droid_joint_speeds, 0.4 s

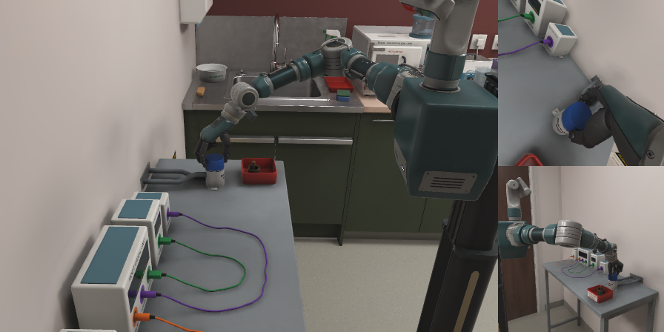R joints 102 64 -119 94 95 -35 -2, 588 -278 83, 0 0 -100, 87 49 0, 51, tips 15 15 124, 24 82 125, 6 80 125, -10 42 57, -22 41 51. Torso joints 715. Base. Camera 353 921 685, 9 -89 -45, -99 -11 2

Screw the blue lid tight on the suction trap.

[-0.14, -0.05, 0.20, 0.33, -1.42, -0.61, 2.32, 0.62, 0.000, 0.000, 0.000, 0.000, 0.000, 0.000, 0.000, 0.003, 0.002, 0.000, 0.003, -0.002, 0.000, 0.000, 0.000, 0.002, 0.000, 0.000, 0.000]
